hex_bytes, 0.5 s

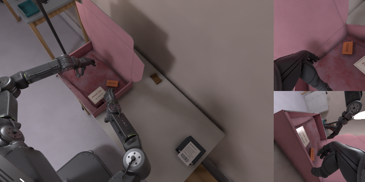R -80 1014 399, 32 83 45, -68 -13 72, 36, tips 13 15 104, 18 64 105, 3 63 105, -11 64 103, -24 66 92. L -240 1002 574, 1 100 3, -69 3 -72, 81, tips 12 10 103, 18 -87 105, 3 -90 106, -11 -90 102, -23 -88 86. Base. Camera 1140, 5 92 40, 100 -6 0

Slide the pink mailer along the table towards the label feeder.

8008008008008008008E48008008008008008008008008008008008008008008008437E78027F581883E000800800800800800800800800800800800800800800800800800800
